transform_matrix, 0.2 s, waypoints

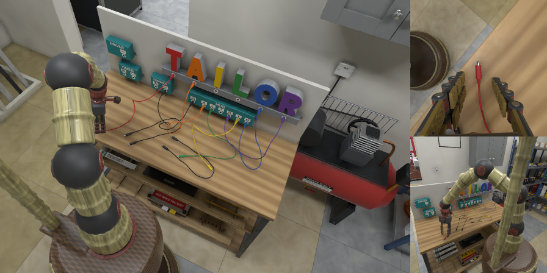R 429 348 55, -11 12 -99, 74 68 0, 46. Base. Camera -144 -344 1164, 55 17 -82, 41 -91 9
matrix: -0.667 0.737 -0.106 0.429 0.728 0.676 0.117 0.348 0.157 0.001 -0.988 0.055; gripper: 0.046
base: 0.000 0.000 0.000

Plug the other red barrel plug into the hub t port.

matrix: -0.666 0.740 -0.095 0.430 0.732 0.673 0.110 0.348 0.145 0.004 -0.989 0.043; gripper: 0.022
